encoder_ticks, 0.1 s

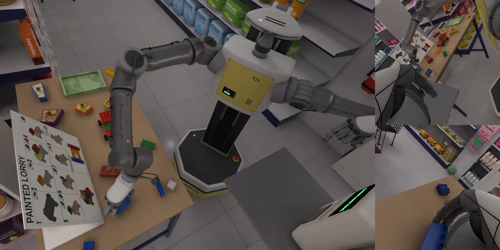R joints 91 43 -106 71 -110 45 -108, 770 -170 32, 1 0 -100, 99 -16 0, 57, tips 13 14 134, 26 88 135, 7 88 135, -11 43 66. L joints -35 86 89 131 145 -94 -16, 271 398 378, 0 1 -100, -42 91 1, 55, tips 11 -2 134, 16 -100 136, 7 -47 80, -11 -44 71. Torso joints 615. Base. Camera 923 55 867, -60 -20 -77, -49 86 16
3088,2541,845,2857,797,2561,824,57,13,14,134,26,88,135,7,88,135,-11,43,66,1651,3028,3057,3537,3701,981,1869,55,11,-2,134,16,-100,136,7,-47,80,-11,-44,71,615,0,0,2048

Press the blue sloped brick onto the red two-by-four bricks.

3124,2561,837,2904,788,2657,953,43,16,52,125,24,67,132,6,70,131,-11,44,63,1652,3028,3057,3537,3701,981,1869,55,10,-3,134,16,-100,136,7,-47,80,-11,-44,70,615,0,0,2048
